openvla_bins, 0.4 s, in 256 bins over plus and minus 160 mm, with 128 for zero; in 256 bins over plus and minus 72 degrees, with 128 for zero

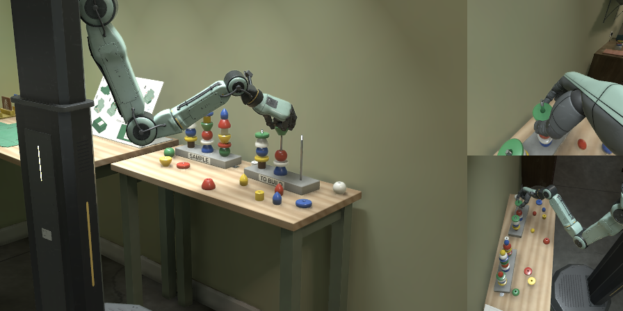R 170 -104 2198, 18 60 78, 96 8 -28, 28, tips 19 24 148, 20 86 150, 8 54 76, -13 51 68. Camera 738, 0 -96 -28

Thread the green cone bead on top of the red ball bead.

128 167 139 128 128 128 27 128 128 128 128 128 128 128 128 128 128 128 128
